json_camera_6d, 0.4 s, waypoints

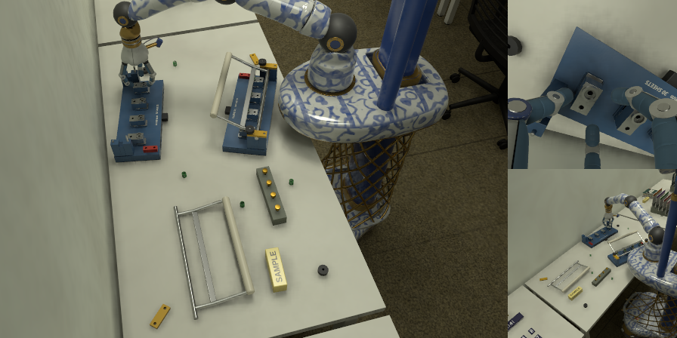R -385 -303 1610, -2 63 78, 8 78 -63, 50, tips 0 -33 147, 29 16 147, -29 17 147. Base. Camera 1158, 0 -62 -78
{"arm": {"position": [-0.385, -0.303, 1.610], "rotation": [0.996, -0.054, 0.065, 0.083, 0.775, -0.626], "gripper": 0.050, "thumb": [0.000, -0.033, 0.147], "index": [0.029, 0.016, 0.147], "middle": [-0.029, 0.017, 0.147]}, "base": [0.000, 0.000, 0.000]}

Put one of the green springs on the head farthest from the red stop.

{"arm": {"position": [-0.385, -0.318, 1.594], "rotation": [0.997, -0.052, 0.061, 0.079, 0.775, -0.627], "gripper": 0.041, "thumb": [0.000, -0.028, 0.147], "index": [0.024, 0.013, 0.147], "middle": [-0.025, 0.014, 0.147]}, "base": [0.000, 0.000, 0.000]}
